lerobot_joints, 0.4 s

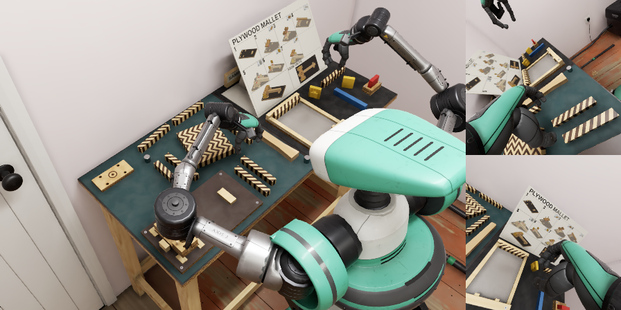R joints 95 73 -48 104 -102 92 -154, 521 -365 257, 0 0 -100, 100 -1 0, 28, tips 15 25 124, 23 68 126, 7 68 125, -10 40 66, -22 39 59. L joints 109 33 -90 91 111 -60 -26, 520 -15 108, -1 1 -100, -15 99 1, 65, tips 15 -7 124, 24 -87 125, 6 -87 125, -10 -40 66, -21 -39 60. Torso joints 183. Base. Camera -193 590 1116, 53 -40 -75, -61 -79 0
{"right_j1.pos": 94.8, "right_j2.pos": 73.3, "right_j3.pos": -47.8, "right_j4.pos": 103.5, "right_j5.pos": -101.6, "right_j6.pos": 92.2, "right_j7.pos": -154.0, "right_grip.pos": 29, "right_thumb_x.pos": 14.7, "right_thumb_y.pos": 25.2, "right_thumb_z.pos": 124.3, "right_index_x.pos": 23.4, "right_index_y.pos": 68.0, "right_index_z.pos": 125.7, "right_middle_x.pos": 6.5, "right_middle_y.pos": 68.5, "right_middle_z.pos": 125.2, "right_ring_x.pos": -9.6, "right_ring_y.pos": 40.4, "right_ring_z.pos": 66.2, "right_little_x.pos": -21.7, "right_little_y.pos": 39.5, "right_little_z.pos": 59.4, "left_j1.pos": 108.5, "left_j2.pos": 32.6, "left_j3.pos": -90.5, "left_j4.pos": 91.5, "left_j5.pos": 111.5, "left_j6.pos": -60.1, "left_j7.pos": -26.3, "left_grip.pos": 68, "left_thumb_x.pos": 14.7, "left_thumb_y.pos": -6.5, "left_thumb_z.pos": 124.3, "left_index_x.pos": 24.1, "left_index_y.pos": -86.9, "left_index_z.pos": 125.1, "left_middle_x.pos": 6.2, "left_middle_y.pos": -86.8, "left_middle_z.pos": 125.2, "left_ring_x.pos": -9.5, "left_ring_y.pos": -39.9, "left_ring_z.pos": 66.1, "left_little_x.pos": -21.0, "left_little_y.pos": -39.2, "left_little_z.pos": 59.8, "t1.pos": 182.9, "forward.pos": 0.0, "left.pos": 0.0, "turn_left.pos": 0.0}

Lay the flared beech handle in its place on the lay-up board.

{"right_j1.pos": 94.9, "right_j2.pos": 73.3, "right_j3.pos": -47.7, "right_j4.pos": 103.6, "right_j5.pos": -101.5, "right_j6.pos": 92.3, "right_j7.pos": -154.0, "right_grip.pos": 29, "right_thumb_x.pos": 14.8, "right_thumb_y.pos": 25.6, "right_thumb_z.pos": 124.8, "right_index_x.pos": 23.4, "right_index_y.pos": 68.2, "right_index_z.pos": 125.7, "right_middle_x.pos": 6.5, "right_middle_y.pos": 68.7, "right_middle_z.pos": 125.2, "right_ring_x.pos": -9.7, "right_ring_y.pos": 40.4, "right_ring_z.pos": 66.3, "right_little_x.pos": -21.5, "right_little_y.pos": 39.5, "right_little_z.pos": 59.5, "left_j1.pos": 107.7, "left_j2.pos": 10.6, "left_j3.pos": -90.5, "left_j4.pos": 67.8, "left_j5.pos": 110.9, "left_j6.pos": -59.7, "left_j7.pos": -27.6, "left_grip.pos": 68, "left_thumb_x.pos": 14.7, "left_thumb_y.pos": -6.0, "left_thumb_z.pos": 124.4, "left_index_x.pos": 24.1, "left_index_y.pos": -86.7, "left_index_z.pos": 125.1, "left_middle_x.pos": 6.2, "left_middle_y.pos": -86.6, "left_middle_z.pos": 125.2, "left_ring_x.pos": -9.6, "left_ring_y.pos": -39.8, "left_ring_z.pos": 66.0, "left_little_x.pos": -21.6, "left_little_y.pos": -39.2, "left_little_z.pos": 59.3, "t1.pos": 182.6, "forward.pos": 0.1, "left.pos": 0.1, "turn_left.pos": 0.0}
